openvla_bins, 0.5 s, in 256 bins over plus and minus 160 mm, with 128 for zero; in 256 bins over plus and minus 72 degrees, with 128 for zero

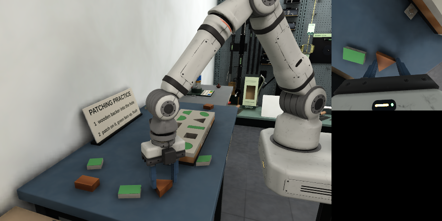R -5 197 647, 1 95 32, 91 -15 40, 52. Base. Camera 420, -1 -95 -32

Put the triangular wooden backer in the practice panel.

143 72 151 128 125 127 113 128 128 128
